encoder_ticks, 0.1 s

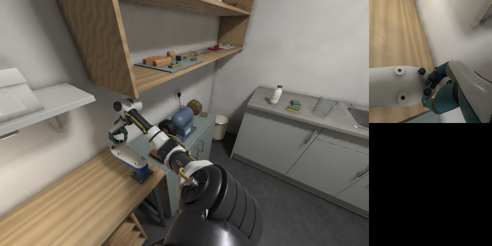R joints 41 37 74 59 -92 -43, 552 -431 1026, 0 1 -100, 76 64 0, 22, tips 15 28 124, 24 65 125, 7 66 125, -10 40 66, -21 40 59. Torso joints 417. Base. Camera 28 -86 1535, 31 -74 -60, -92 -39 1
2517,2474,2890,2725,1000,1555,22,15,28,124,24,65,125,7,66,125,-10,40,66,-21,40,59,417,0,0,2048

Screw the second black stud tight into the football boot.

2512,2477,2897,2724,1005,1568,13,15,33,124,24,60,125,7,61,125,-10,40,66,-22,40,58,417,0,0,2048
